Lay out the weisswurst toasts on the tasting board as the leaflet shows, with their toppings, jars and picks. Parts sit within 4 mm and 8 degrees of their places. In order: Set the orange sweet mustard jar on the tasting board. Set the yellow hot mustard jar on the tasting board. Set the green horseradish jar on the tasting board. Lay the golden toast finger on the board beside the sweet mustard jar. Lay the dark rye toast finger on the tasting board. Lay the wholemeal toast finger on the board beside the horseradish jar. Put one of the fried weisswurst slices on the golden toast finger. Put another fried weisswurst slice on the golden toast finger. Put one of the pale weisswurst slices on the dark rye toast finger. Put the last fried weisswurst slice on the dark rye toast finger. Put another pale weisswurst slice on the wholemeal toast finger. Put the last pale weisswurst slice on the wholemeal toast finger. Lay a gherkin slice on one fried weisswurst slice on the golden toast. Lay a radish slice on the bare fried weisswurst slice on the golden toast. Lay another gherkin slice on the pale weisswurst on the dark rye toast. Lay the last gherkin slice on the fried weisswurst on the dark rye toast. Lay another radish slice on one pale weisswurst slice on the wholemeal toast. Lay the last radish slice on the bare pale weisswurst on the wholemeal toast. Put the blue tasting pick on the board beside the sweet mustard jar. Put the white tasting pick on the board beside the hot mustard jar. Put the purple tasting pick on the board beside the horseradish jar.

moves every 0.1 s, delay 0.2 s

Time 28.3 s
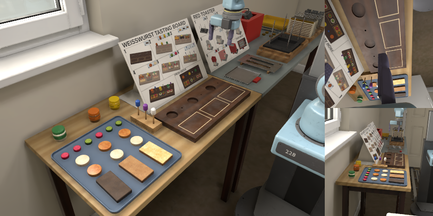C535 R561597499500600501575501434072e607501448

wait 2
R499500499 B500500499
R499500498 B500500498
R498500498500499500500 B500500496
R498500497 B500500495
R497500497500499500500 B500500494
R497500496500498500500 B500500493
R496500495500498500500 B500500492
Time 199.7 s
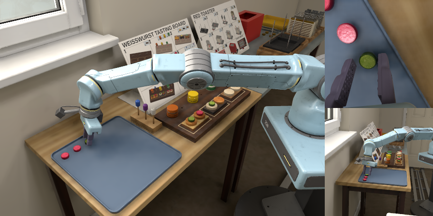C535 R431657431475596488452499588035e523590427

hold
hold
R500500500500500500493
hold
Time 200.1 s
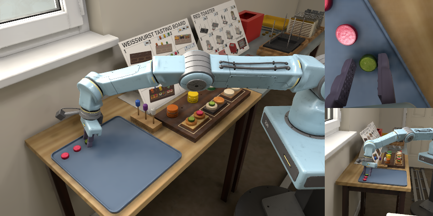C535 R431658431475596488452499588035e523590427

hold
hold
hold
hold
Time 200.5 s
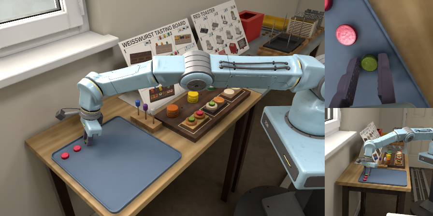C535 R431658431475596488452499588028e523590427

hold
R500500500500500500497
hold
hold
R499500500
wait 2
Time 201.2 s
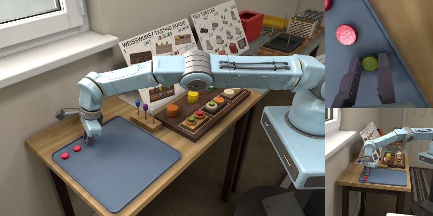C535 R431658431475596488452499588025e523590427

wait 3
R500499500
R500498500
R500496500
R500495500
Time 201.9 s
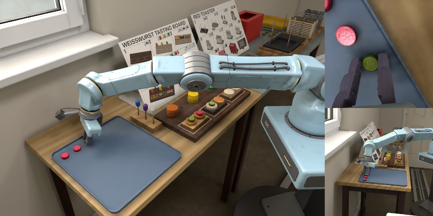C535 R431658431475596488452499588025e523590427

R500495500
hold
hold
hold
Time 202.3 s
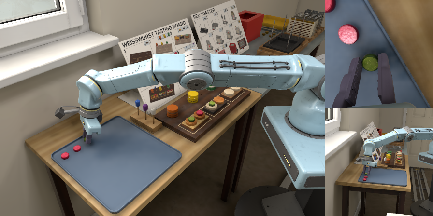C535 R431656431475596488452499588025e523589427

R504489502
R509479504
R517471507
R524473511
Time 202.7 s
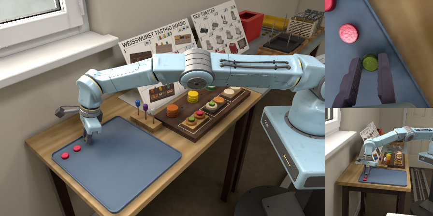C535 R432653431475596488452499588025e524581426

R531473514
R538477516
R542482518
R546485520
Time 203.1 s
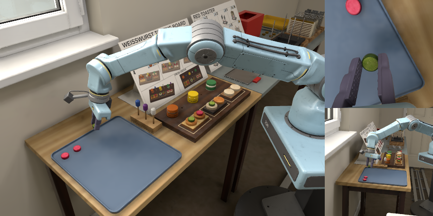C535 R443641436475596487452499588025e530558424

R549488521e525454515
R551490522e526458518
R551492523e525463518
R551494523e525468518
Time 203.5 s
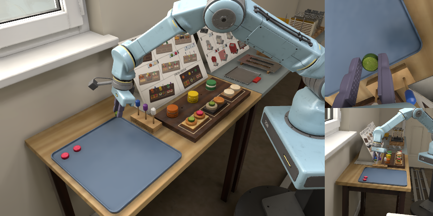C535 R464635444475596488452499588025e541538429

R551495524e525471519
R551496524e526474521
R552497524e526476522
R552498524
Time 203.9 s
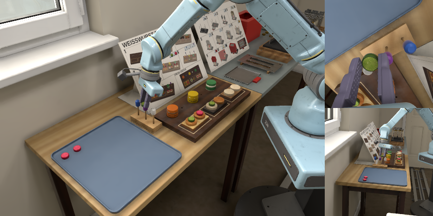C535 R486633454475596488452499588025e553524438

R551498523
R550499523
R551500523
R550501523
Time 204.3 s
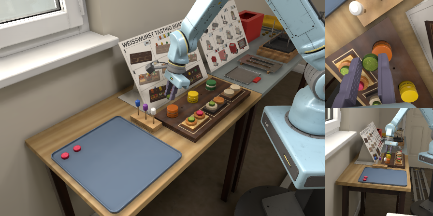C535 R508632464475596488452499588025e564516448

R551503524
R551505524
R550508523
R546514520
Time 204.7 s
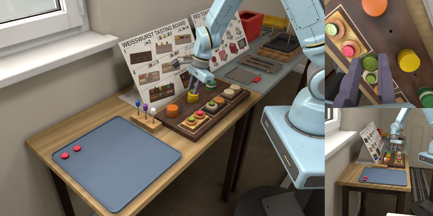C535 R531633474475596488452499588025e576511459

R541519519
R531524514
R519527509
R510524504
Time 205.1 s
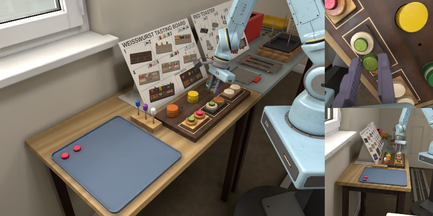C535 R549639483475596488452499588025e584514475

R504516502
R501507500
hold
hold
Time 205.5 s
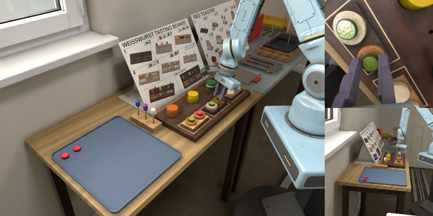C535 R553648484475596488452499588025e590521490

hold
R500500500500500500515
hold
hold
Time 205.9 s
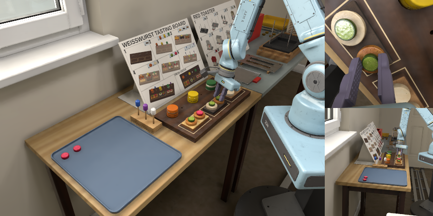C535 R553648484475596488452499588025e590521490

hold
R500499500
R500491501
R499481502
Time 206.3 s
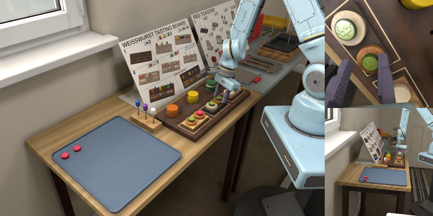C535 R553648484475596488452499588040e590521490

R490473496500501500500
R480470490500502500500
R467475482500503501500
R458483477500504501500
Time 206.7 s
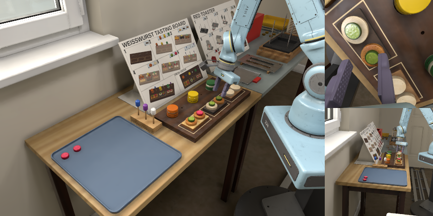C535 R549637483475596488453499588040e583512470

R452491475500504501500
R450494474500504501500
R450497474500504501500
R450499474500504502500
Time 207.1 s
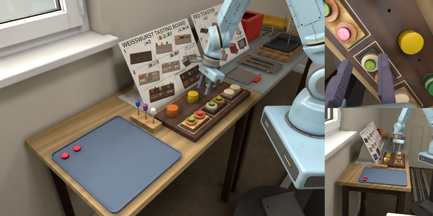C535 R529632472473596489459499591040e574511455

R450501475499504502500
R449501475499504502500
R449502474500504501500
R451503475500504501500
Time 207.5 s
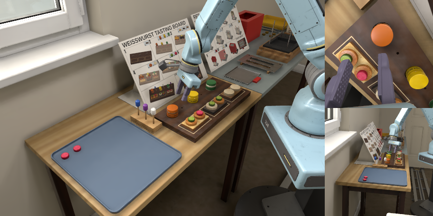C535 R507632461470595490464499593040e563516444

R450504475500503502500
R450505476500503502500
R449506475500504502500
R449506476500504502500
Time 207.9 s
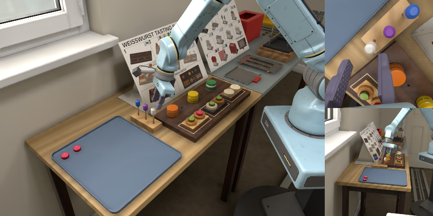C535 R485633450469595491469499595040e552525431

R450506477499504501500
R450507477499504501500
R450509477500503502500
R451511477500503502500
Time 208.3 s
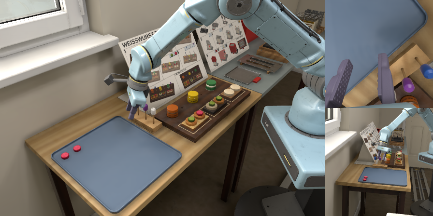C535 R463636440467594492475499597040e541539419

R451512478499504502500
R450514478499504502500
R455517482500504502500
R462519485500503502500
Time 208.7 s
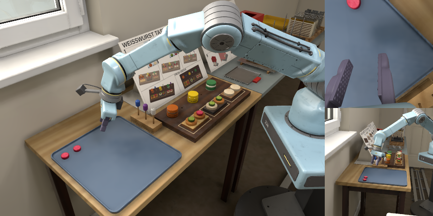C535 R442641430465593494481499598040e531559413

R468519488500502502500
R475520492
R482520497499501501500
R491512501
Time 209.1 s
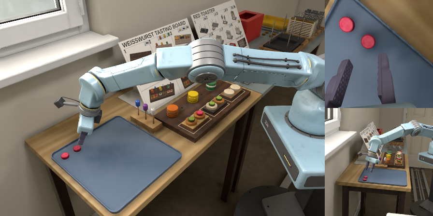C535 R428649423463593495484499599040e525580414

hold
hold
R500501501
hold
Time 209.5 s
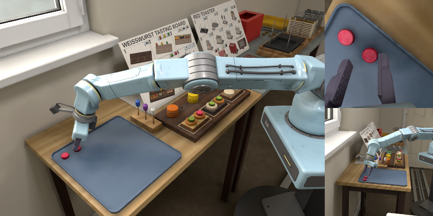C535 R426652423462593494485500599040e524586417

R500500501500500500495
R499504501
R498510500
R498513499
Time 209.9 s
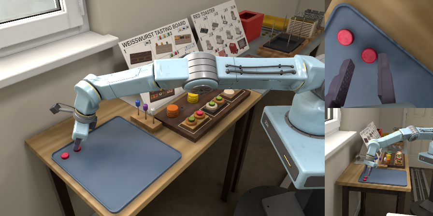C535 R426653423462592494485500599035e524587417

R497511498
R498507498
R499504499
hold
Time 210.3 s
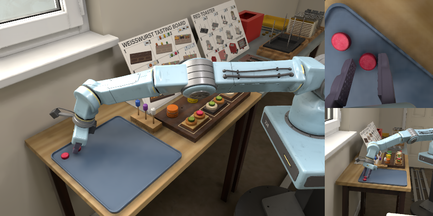C535 R425658423463593494485500599035e523592418

hold
R500500499500500500493
R500500499
hold
hold
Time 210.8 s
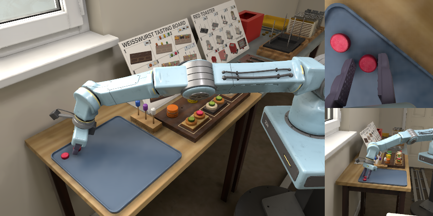C535 R425658423462593494485500599029e523592418

hold
hold
hold
R500500500500500500497
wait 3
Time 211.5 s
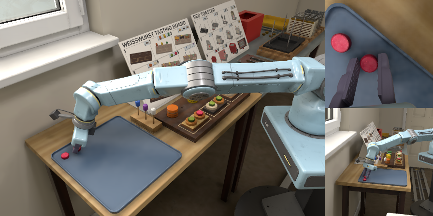C535 R425658423462593494485500599025e523592418

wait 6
R500498500
R500497500
R500495500
R500495500
hold
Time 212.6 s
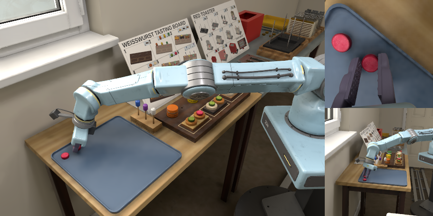C535 R425657423463593494485500599025e523592418

R500499500
hold
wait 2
R504491501
R509481503500499500500
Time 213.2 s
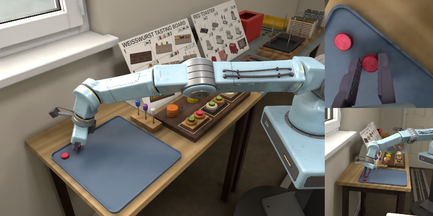C535 R425656423462593494485500599025e523591418

R517475507500497500500
R524475512501496499500
R531475514501495499500
R537477518500493499500
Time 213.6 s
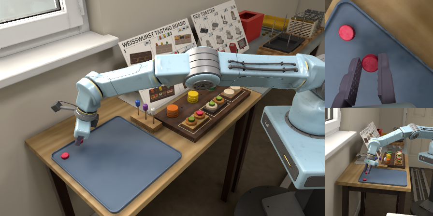C535 R430648425463592494482500598025e527573414

R542481523500491498500
R545485525501490498500
R546488524501490498500
R546491526500491498500e521460527
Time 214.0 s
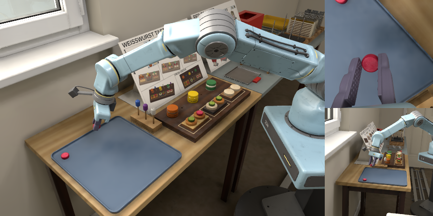C535 R446639433465593490471499596025e535550418

R546492527500491499500
R546493526500491499500
R547494526500491499500
R546496526500491499500
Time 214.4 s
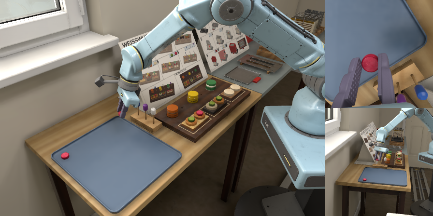C535 R466635444467594486457498590025e544534430

R546497526500491499500
R546497526500492499500
R546497527500492499500
R547497527500491499500
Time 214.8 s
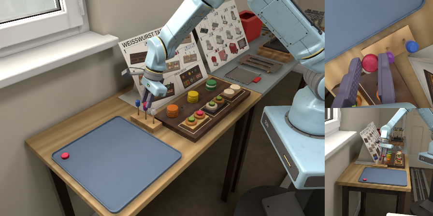C535 R487633454470594482446498584025e554524442

R547498526499491499500
R547499527499492499500
R546499527499492500500
R547499527500491500500
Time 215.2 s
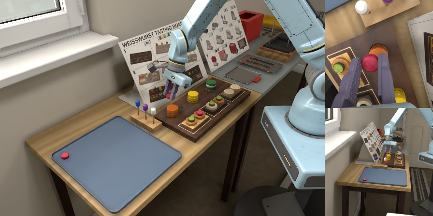C535 R507632465473594478435499576025e564517453

R547500527500491500500
R546501526499491500500e524494526
R546502526499491500500e523496526
R547503527499491500500e522498524
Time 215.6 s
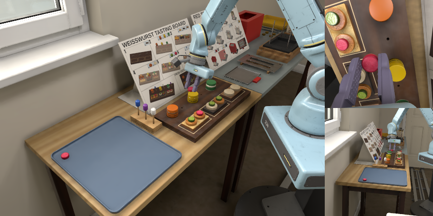C535 R527631476476594475426499567025e575514464

R546505526499491500500e520500523
R545508526499491500500e518503524
R544512525499491500500e516506526
R541517523499491500500e514510529
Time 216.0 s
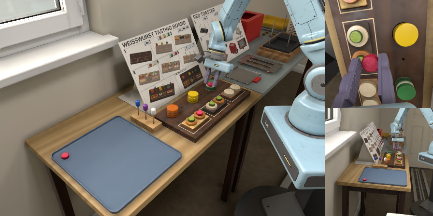C535 R548633488479593471417499556025e584514475

R533521519500493500500
R523524513500495500500
R513523507
R505518503500499500500
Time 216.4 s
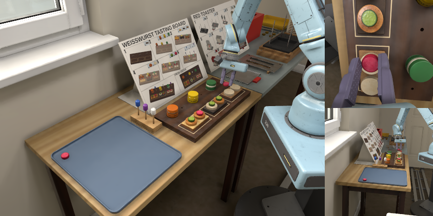C535 R564641497482593468411499546025e588519487

R502511501
R501505500
hold
hold
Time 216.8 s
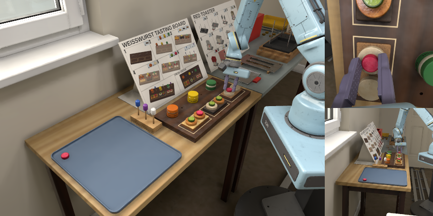C535 R566648498483593467410499544025e588523492

R500500500500500500514
hold
hold
hold
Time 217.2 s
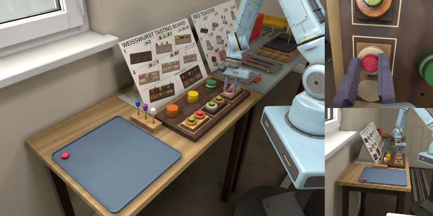C535 R566648498483593467410499544035e588523492

R499496501
R499487503
R494478502500501500500
R485472497500503501500
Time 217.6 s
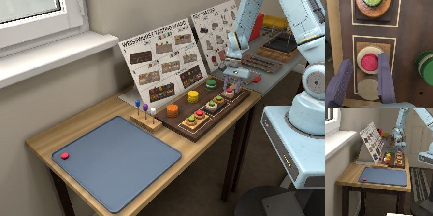C535 R566645498483593467410499544039e588522490

R475473489500504501500
R465478481499506501500
R457485475499507502500
R454491473499507502500
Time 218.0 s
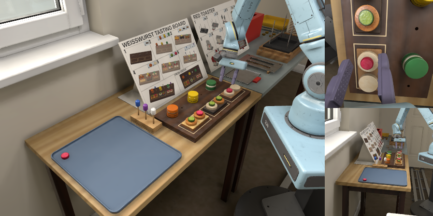C535 R556634494480593468413498550039e587515479

R455494472499506502500
R455496473499506502500
R453497472499506502500
R454499473499506502500
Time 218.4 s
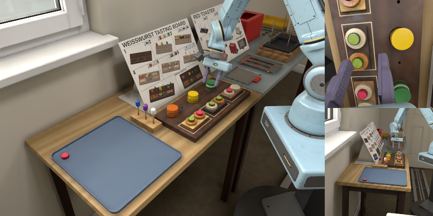C535 R536631482474591469419497558039e580514471

R453500473499506502500
R453501472498507502500
R454502473498506503500
R455502474499506503500
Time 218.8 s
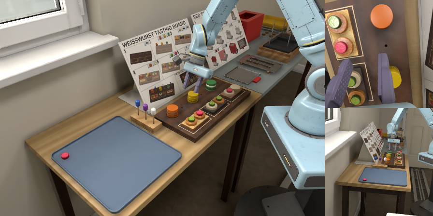C535 R515631470469590470425496566039e570517464

R454503474499506502500
R453503473499506502500e477513486
R453504474499506502500
R453504474498506502500
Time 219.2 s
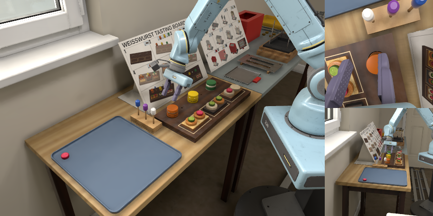C535 R495632459463588471431495572039e560522457

R454505474498506502500
R454505474498506503500
R454506474499506503500
R453507474499506502500
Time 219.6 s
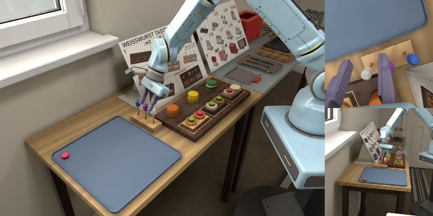C535 R475634447458586472438496578039e550529448

R453508474498506502500
R454508475498506503500
R454509475498506503500
R454510474498506503500
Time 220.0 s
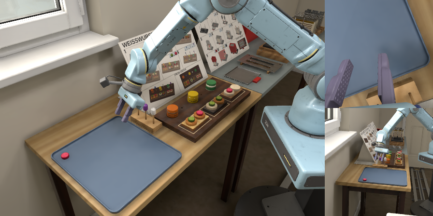C535 R455637436453584473445496584039e539541437

R454512475498507503500
R455514476498507503500
R457517477498506502500
R458520478498505502500
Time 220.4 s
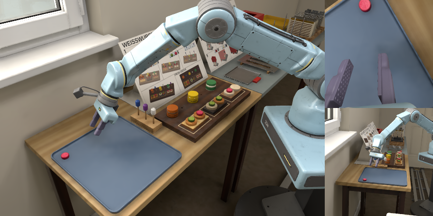C535 R435642424448582475454498589039e530557426

R463522482498504502500
R473520488499503502500
R483516494
R492508498
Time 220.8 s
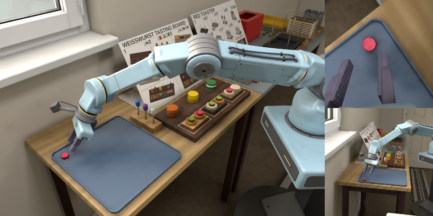C535 R420650416445580476460500592039e524580420

R498502501
hold
R500501501
hold
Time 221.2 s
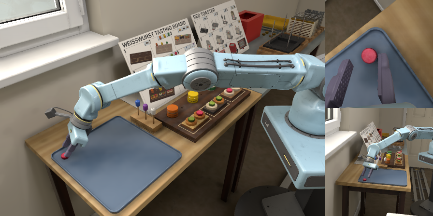C535 R418652415444580476460499592039e524585420

hold
R500500501
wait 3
R498506499500500500497
R496511497
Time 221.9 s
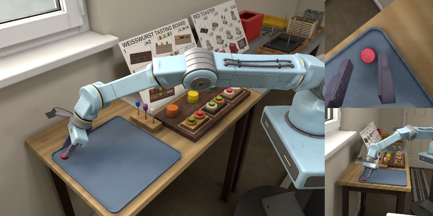C535 R418652415444580476460499592039e524585420

R495513496
R496508496
R498504498
hold
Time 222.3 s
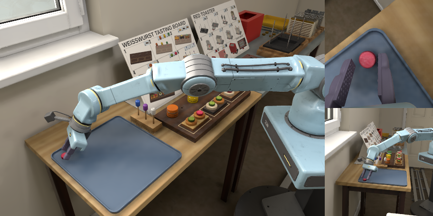C535 R417656414444580476460499592036e523592421

R500500500
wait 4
R500500499
hold
hold
